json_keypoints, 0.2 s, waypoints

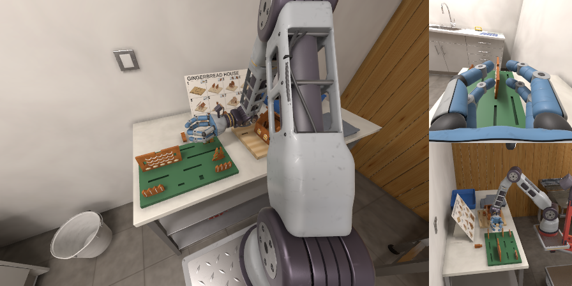R 738 80 167, 4 99 -10, 99 -3 14, 20, tips 18 -18 146, 18 18 147, -18 18 146, -18 -18 147. Base. Camera 290 159 531, 67 -27 -69, -38 -93 0
{"arm": {"points": [733.1, -39.4, 178.8, 718.2, 80.4, 164.1, 757.7, 79.4, 169.9], "thumb": [18.5, -18.1, 146.3], "index": [18.4, 17.9, 146.6], "middle": [-18.4, 17.9, 146.5], "ring": [-18.4, -18.0, 146.8]}, "base": [0.0, 0.0, 0.000]}

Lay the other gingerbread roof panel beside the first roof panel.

{"arm": {"points": [737.5, -20.9, 130.1, 719.6, 99.1, 121.8, 759.7, 98.6, 124.3], "thumb": [18.5, -18.3, 146.3], "index": [18.4, 18.5, 146.4], "ring": [-18.4, -18.3, 146.4]}, "base": [-0.1, 0.0, 0.000]}
